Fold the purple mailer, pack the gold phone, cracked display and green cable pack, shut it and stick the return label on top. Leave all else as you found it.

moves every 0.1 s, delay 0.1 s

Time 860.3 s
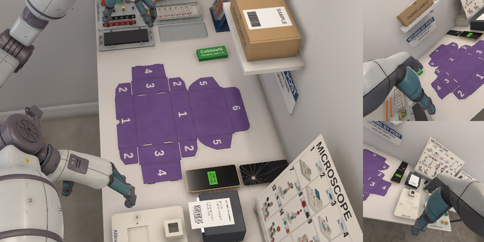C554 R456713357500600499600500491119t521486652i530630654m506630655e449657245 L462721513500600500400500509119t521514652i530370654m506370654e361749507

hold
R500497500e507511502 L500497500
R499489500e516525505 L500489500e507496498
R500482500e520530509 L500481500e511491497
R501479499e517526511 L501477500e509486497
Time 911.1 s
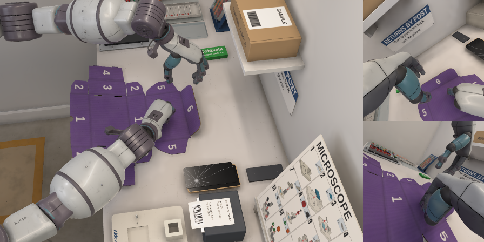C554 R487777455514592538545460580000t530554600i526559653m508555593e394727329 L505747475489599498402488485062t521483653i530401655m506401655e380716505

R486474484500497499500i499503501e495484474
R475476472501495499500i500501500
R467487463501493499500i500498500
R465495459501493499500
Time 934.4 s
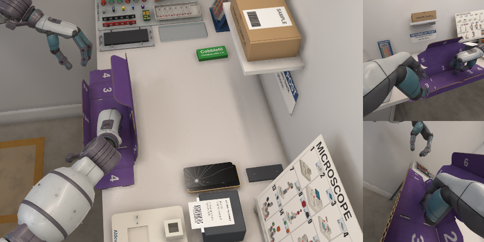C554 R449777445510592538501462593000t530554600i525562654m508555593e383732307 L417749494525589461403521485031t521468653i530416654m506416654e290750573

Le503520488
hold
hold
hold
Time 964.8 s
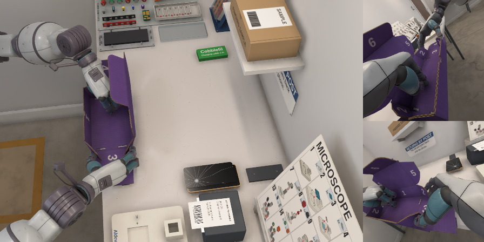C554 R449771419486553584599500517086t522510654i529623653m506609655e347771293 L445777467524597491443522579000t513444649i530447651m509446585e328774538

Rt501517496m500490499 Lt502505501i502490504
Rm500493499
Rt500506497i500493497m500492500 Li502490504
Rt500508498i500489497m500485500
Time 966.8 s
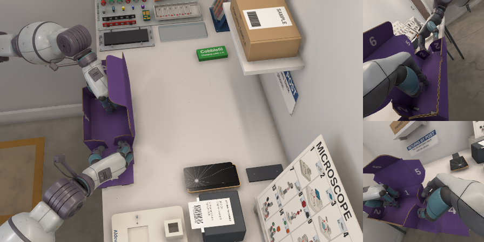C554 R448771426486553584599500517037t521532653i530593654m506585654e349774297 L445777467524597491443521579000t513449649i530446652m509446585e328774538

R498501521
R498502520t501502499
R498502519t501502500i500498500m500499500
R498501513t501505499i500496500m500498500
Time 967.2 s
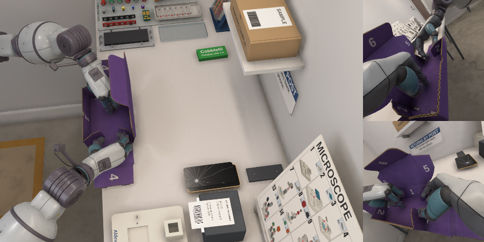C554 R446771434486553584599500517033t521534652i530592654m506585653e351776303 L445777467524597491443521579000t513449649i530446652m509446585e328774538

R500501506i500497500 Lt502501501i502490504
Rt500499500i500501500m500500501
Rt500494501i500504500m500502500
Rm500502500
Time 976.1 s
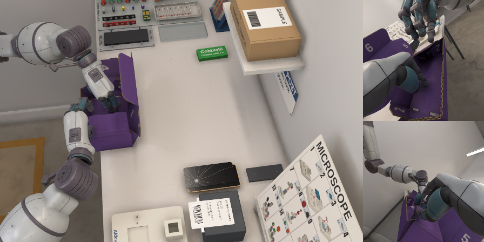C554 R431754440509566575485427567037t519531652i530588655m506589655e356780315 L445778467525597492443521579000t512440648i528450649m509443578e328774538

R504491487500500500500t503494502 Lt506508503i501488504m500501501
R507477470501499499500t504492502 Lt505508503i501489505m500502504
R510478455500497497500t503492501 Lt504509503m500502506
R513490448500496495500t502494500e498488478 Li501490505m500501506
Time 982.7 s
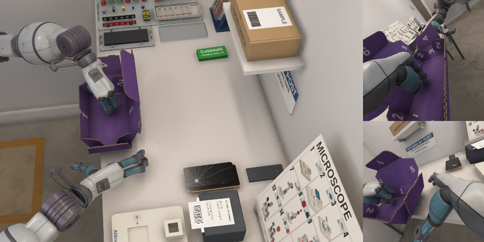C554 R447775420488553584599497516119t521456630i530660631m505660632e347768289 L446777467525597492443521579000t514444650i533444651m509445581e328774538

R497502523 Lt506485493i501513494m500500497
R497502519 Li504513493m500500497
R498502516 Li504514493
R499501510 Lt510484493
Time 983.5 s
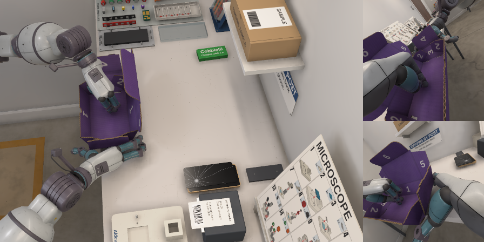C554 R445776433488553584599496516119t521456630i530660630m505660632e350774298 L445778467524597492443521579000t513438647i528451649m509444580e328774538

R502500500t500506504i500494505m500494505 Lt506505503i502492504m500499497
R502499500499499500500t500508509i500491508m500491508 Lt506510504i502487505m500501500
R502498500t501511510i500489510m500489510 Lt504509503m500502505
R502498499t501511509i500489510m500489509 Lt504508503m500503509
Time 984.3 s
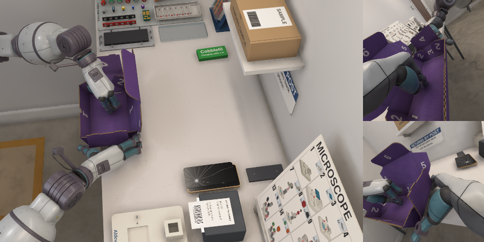C554 R445774432487554583598497518119t521472644i530652639m505642648e352772298 L445778467524597492443521579000t513444649i529448651m509445586e328774538

R502498499t500513505i500479511m500497499
R502498500498499500500t500517507i500482508m500494500 Li502489504m500500499
R501498500t500509504i500487506m500495502e505493498
R500498501t500504501i500492504m500497502 Lt502505501
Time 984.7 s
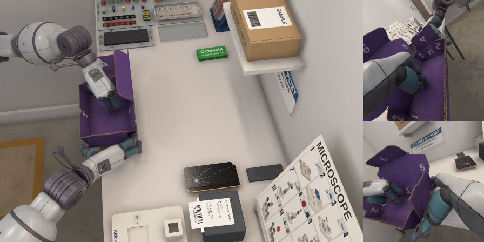C554 R446773431486556582598497518119t521479647i529639646m506638648e353770298 L445778467524597492443521579000t513445649i530448651m509446587e328774538

R500499502499499501500t501503500i500493504m500498502 Li502489504
Rt501506501i501492504m500496502 Li503489504
Rt502508502i501490504m500495503
Rt501510503i501489504m500495503
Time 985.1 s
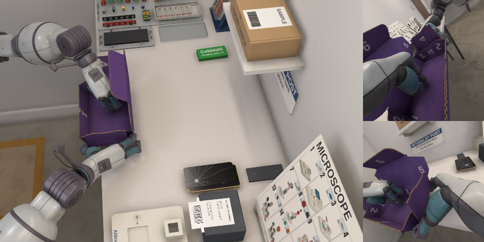C554 R446772431486557581598498519119t521483647i528634649m506634650e354769297 L445777467524597492443521579000t513447649i530447651m509446586e328774538

Rt501511503i501487505m500495502
R500502503500499500500t501512503i501486506m500495502
R500502503t501513503i500485506 Lm500500499
Rt500514503i500484505
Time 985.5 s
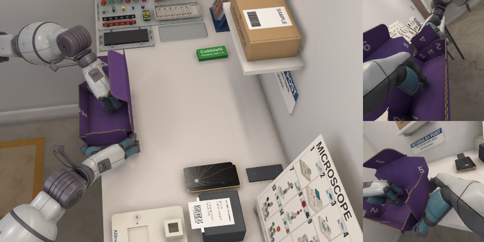C554 R446772431486557581598498519119t521484649i529635650m505630652e354769297 L445777467524597492443521579000t513448650i530447651m509446586e328774538

hold
Rt498510502i500489504m500498500
Rt500503501i500498501m500499500 L500510499
Rt500499500i500501500m500500499 L500512500
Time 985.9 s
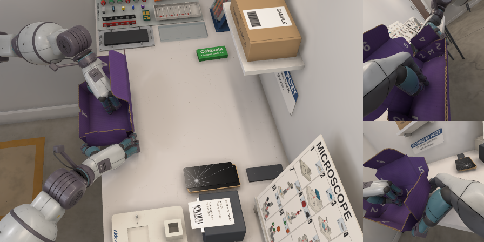C554 R446772431486557581598498519119t521484649i529635650m505630653e354768297 L445777467524597492443521579000t513448650i530447651m509446585e328774538

R499503503500500500500t501499499i500501500m500501500 L500512500
R499505502501501500500t501499499m500501500
R499506502t501499499i500499500m500501500
R499506501501501500500t499497498i500500499m500503498 Lt504491498i503501500
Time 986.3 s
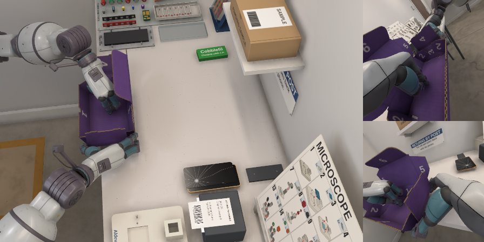C554 R446772431486557581598497519119t521482648i529641648m505632653e354769297 L445777467525597491443522579000t513448650i530447651m509446585e328774538

R498506501502501501500t500492495i500504496m500509494 Lt506480493i502513494m500500499
R498506500502501501500t501487493i501508492m501513492 Lt507475490i503517491m500499497
R500504500501501500500t501486493i501512489m501516490 Lt507479491i503516491m500500496
R501504500501501500500t500488491i501512488m500515490 Lt510483493i505512493m500500496
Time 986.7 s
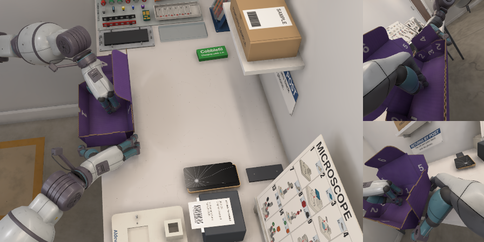C554 R445774431487555583598497517119t521474644i529644644m505639647e352771297 L445778466524597491443522579000t512441647i528451650m509445584e328774538

R500505500501501500500t499488489i500510491m500512490 Lt510487495i504509495m500500497
R500505501502501500500t499491490i500508493m500511490
R499504508501501500500i500505497 Li503508496
R499504517 Lt509492498i501503498m500500497
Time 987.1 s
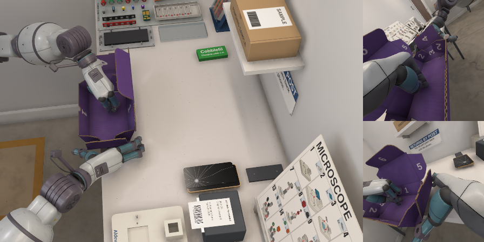C554 R445775431489553584599496516119t520459632i530657632m506656635e350772296 L445778466525597492443521579000t513439647i528453648m509445581e328774538

R498503519t501498499 Lt508498502i502497501
R499502515 Lt507504504i501491503m500499497
R500501508t502499499 Lt506508505i500486505m500499497
R501502503 Lt505509504i500487505m500500499
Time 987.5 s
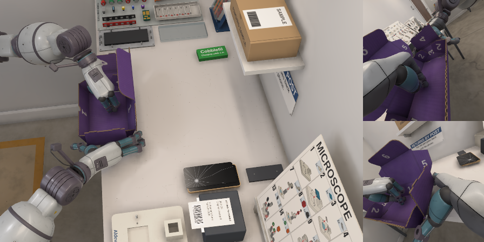C554 R444775437489553584599496515119t521455630i530660630m506660631e351775301 L446778467525597492443521579000t513440649i529451649m509444578e328774538

Rt501500500 L500511500m500501503
Lt505508503i501487505m500502506
Lt504508503m500502506
Li502487506m500501505
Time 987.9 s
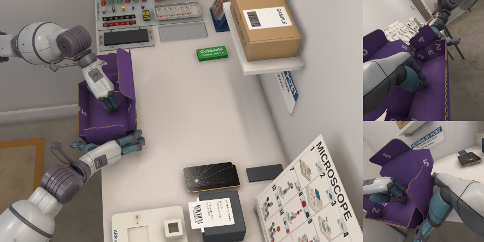C554 R444776438489553584599496515119t521455630i530660630m506660631e351776302 L445778467524597492443521579000t513442650i529450648m509444580e328774538

Lt505497499i502498502
R502502501 Lt507486494i502509497m500500501
Lt509480490i504514493m500500498
Lt509482491i504513493m500499497
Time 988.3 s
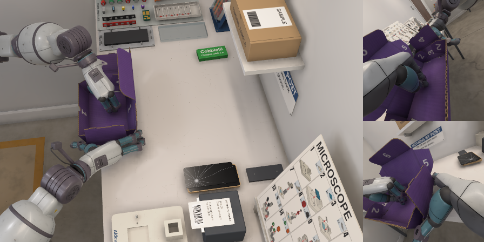C554 R444776438489553584599496515119t522455629i530660630m506660631e351776302 L445778466524597492443521579000t512440649i528452648m509445583e328774538

Li504512494m500499497
Lm500500497
R500501502t500501501 Lt510483493i503511494
R499501505
R499501506 Lt510485494i504509495m500500497
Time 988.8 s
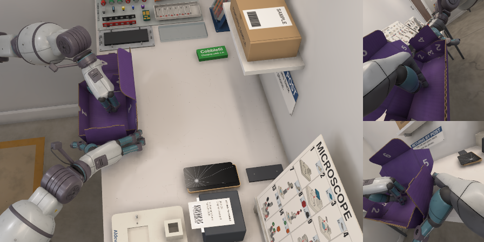C554 R444776438489553584599496515119t522455630i530660630m506660631e351776302 L445778466524597492443521579000t513439648i528453648m508444580e328774538

Lt508491497i501504498
R500502502 Lt507498500i502497502m500499497
Ri500499500 Lt506504502i501490505m500499497
Lt505508503i501486506m500500499
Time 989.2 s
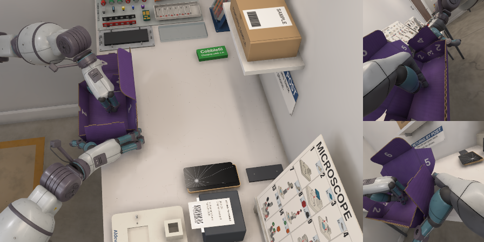C554 R443776440489553584599496515119t521455630i530661630m506660631e351776303 L445778466524597492443521579000t513440648i528452648m508444577e328774538

Ri500498501 Lt504507503m500501503
R502501501i500499501m500496504 Lt504507503i501486506m500502508
R502500501m500493507 Lt504505502i502488505m500502508
R502499500m500490510
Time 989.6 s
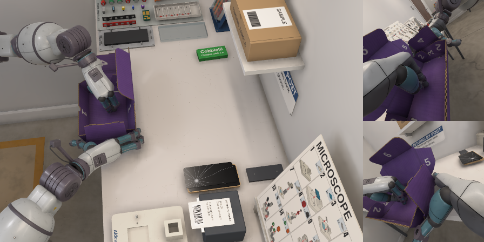C554 R443776440489553584599496515119t521455630i530659631m506660632e351776303 L445778467524597492443521579000t513443649i529451649m508444579e328774538

R502498500499499501500m500489510
R503497499m500488509 Lt503505502i502488505m500500501
R503497499499500500500m500488508
R502498499498500500500m500488508
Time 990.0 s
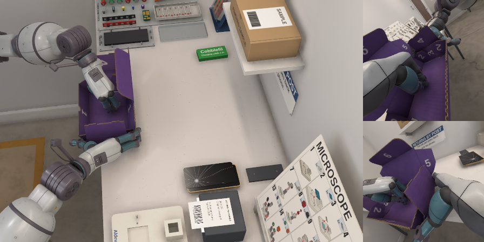C554 R443775440488553584599497516119t521455630i529659631m506647644e352775303 L445778467525597492443521579000t513444649i529450650m508446585e328774538

R502498500498499500500t500504503i500497502m500500499 Lt502505502i502488505
R502498500t500512508i500491505m500498498 Li503488505
R502498500498499501500t501520513i500486507m501495498
R502497499t501519512i500487507m501491501 Lt502504501
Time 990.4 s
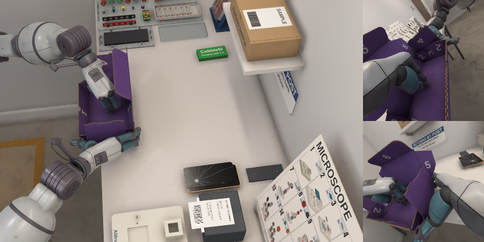C554 R444774439488555583599497516119t520458632i529656633m505643647e353774303 L445777467525597492443521579000t513445650i530449650m508446585e328774538

R503497499498498500500t501518510i501489507m501486504
R503498499t502514507m501485504
Ri501494504m501485504
R502499500499500500500t501511504i500494503m501484504
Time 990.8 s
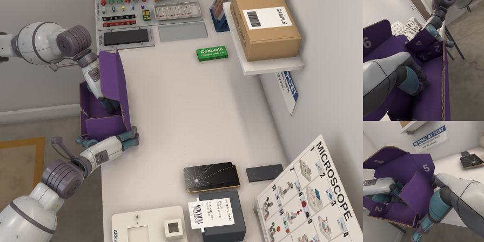C554 R444773438486556581598498519119t520474643i529643641m505639648e355773302 L445777467525597491443522579000t513447650i530447651m508446585e328774538

Rt500511505i500492505m501483505
R500500501t501512505i500492505m501483505
Rt501513504i501493504m501483504
Rt501515503i501493504m501482504
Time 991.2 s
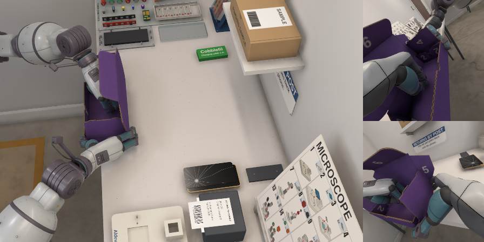C554 R444772438487557581598498518119t520482648i529636645m505632652e355772302 L445777466524597491443522579000t513447650i531446651m508446585e328774538

Rt500516503i501491504m501480503
Rt500516503i500491505m501479503
Ri500490505m501478503
Ri500490504
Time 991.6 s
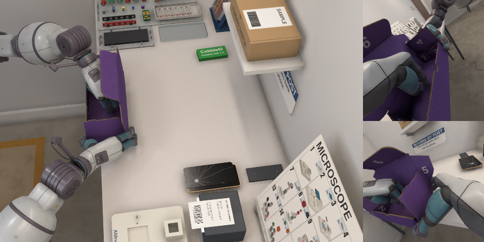C554 R444772438488557581598497517119t521486649i529635647m505631654e354773302 L445777466524597491443522579000t513447650i531446651m508446585e328774538

Rt500513503i500490504m501479502
Rt499510502i500491503m501480502
Rt499508502i500493503m502481502
Rt500507501i500494502m502482502
Rt500506501i500495502m501483502
Rt500505501i500496502m501484502 Li502491504
L496501506501501499500t501504501i502490504m500500501
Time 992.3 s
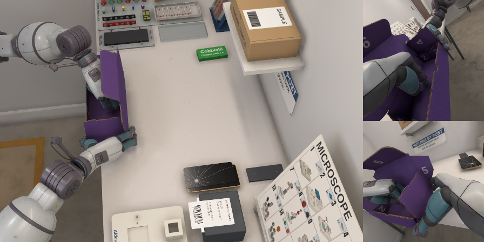C554 R444772438488557582598497517119t520485649i529637647m505630655e354773302 L445777466524597491443522579000t513447650i531446651m508446585e328774538

Rm501485502 L487482515501502496500t501510502i501483506m500500504
Rt500504501 L478463518501502492500t501516502i500478504m500500507
Rt498504500i499496501m501486501 L472452515501500490500t502515501i497483501m500500507
Rm501487501 L469454506499493489500t503509501i496487500
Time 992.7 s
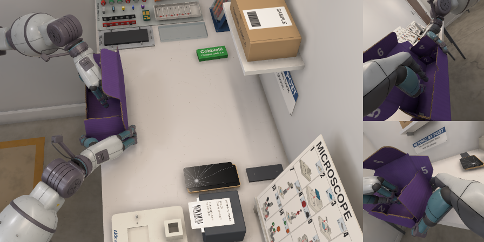C554 R444772439487557581598497518119t522484649i530638648m506630655e355773302 L439767472531595492446525581002t514459652i532428657m508446590e323772543

Rt498504500i500497501 L467458498496485488500t503504500i496494499
Rt497506501i500497501m500486501 L465464491492478488500t503501500e470521498
Rt497509502i500495502m500484501 L465468487489474487500t503500500i498500499e474534481
Rt497510502i499494502 L471470484486472488500
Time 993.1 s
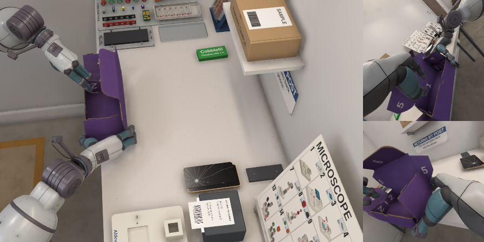C554 R444772439486557581598497519119t522483648i530636648m506629655e355772302 L426749471549587496434540564012t518465652i527419656m508446593e312774548

Rt497511502i499493503m500482501 L480468484484471489500t502500501i498500500
Rm500483501 L498464486483472493500i498500500
Rt497510502i500494503 L519461487483475497500
R501502500 L533460488483477500500i499500499
